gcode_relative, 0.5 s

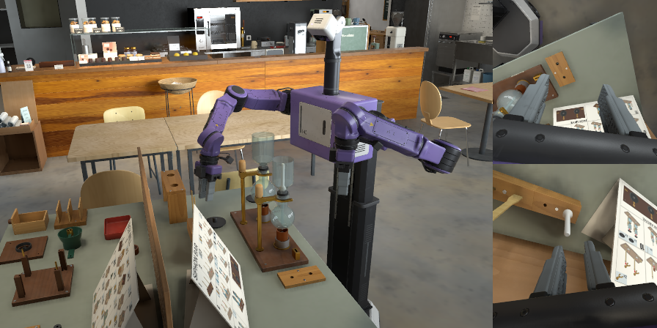R 622 2 253, 18 5 -98, -26 96 0, 27. L 359 421 384, 0 0 -100, 74 67 0, 66. Base. Camera 1216 1296 917, -48 -80 -36, -86 52 -2

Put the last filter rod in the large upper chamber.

T1 G91 G1 X8.4 Y-4.0 Z-12.8
